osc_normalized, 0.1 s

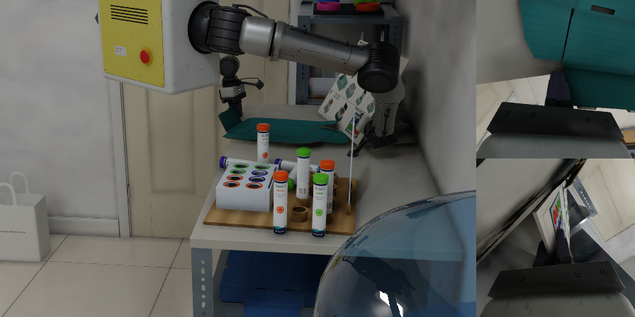R 599 -267 927, 64 76 -11, -63 61 49, 9. L 508 214 885, 5 -16 -99, -94 -34 0, 0. Base. Camera -1097 -1389 1528, 67 66 -34, 70 -71 0

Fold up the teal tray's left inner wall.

[0.007, 0.005, 0.004, -0.002, -0.009, -0.009, 1.00, 0.049, 0.003, -0.005, 0.000, -0.001, -0.027, 1.00, 0.000, 0.000, 0.000]
